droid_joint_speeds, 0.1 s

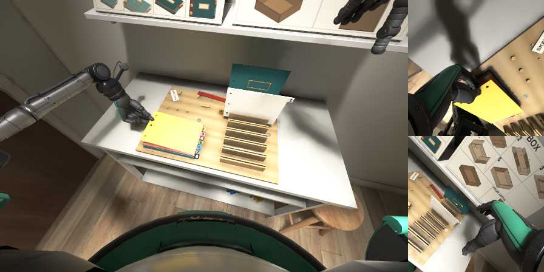R joints 109 76 -67 123 -94 94 -134, 413 -268 412, 0 0 -100, 100 0 0, 96, tips 15 -12 123, 21 106 124, 4 106 125, -13 107 122, -28 104 102. L joints 56 53 -59 79 92 -86 96, 484 228 68, -24 -83 -49, -8 -49 87, 0, tips 15 -42 123, 24 -53 125, 7 -54 126, -10 -43 55, -22 -42 51. Torso joints 303. Base. Head 1 52. Camera 103 2 526, 55 1 -83, 2 -100 0

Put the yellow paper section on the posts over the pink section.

[0.00, -0.01, 0.00, -0.01, 0.00, 0.00, 0.00, 0.00, 0.000, 0.000, 0.000, 0.000, 0.000, 0.000, 0.000, 0.000, 0.000, 0.000, 0.000, 0.000, 0.000, 0.000, 0.000, 0.07, -0.03, -0.06, 0.06, -0.18, -0.06, 0.16, 1.00, 0.007, 0.006, 0.015, 0.000, 0.000, 0.000, -0.001, 0.008, -0.011, 0.000, 0.000, 0.000, 0.000, 0.000, 0.000, 0.000, 0.000, 0.000, 0.00, 0.00, 0.00]
